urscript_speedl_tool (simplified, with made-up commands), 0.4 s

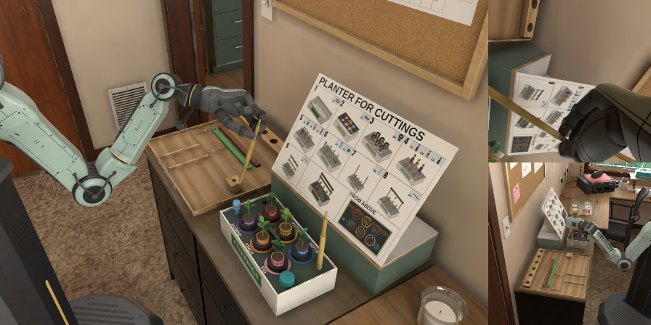R 14 575 893, 57 26 -78, 81 1 59, 4, tips 19 43 148, 31 65 150, 8 67 150, -14 52 67. Base. Camera 1604, -1 60 80, 100 2 0

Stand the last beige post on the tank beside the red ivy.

speedl(in_tool([-0.076, -0.017, 0.085, -0.03, -0.53, -0.05]), a=5)
rq_move(255)
set_thumb([0.002, 0.000, 0.000])
set_index([-0.001, -0.003, -0.002])
set_middle([0.000, 0.000, 0.000])
set_ring([0.000, 0.000, 0.000])
set_base([0.000, 0.000, 0.000])
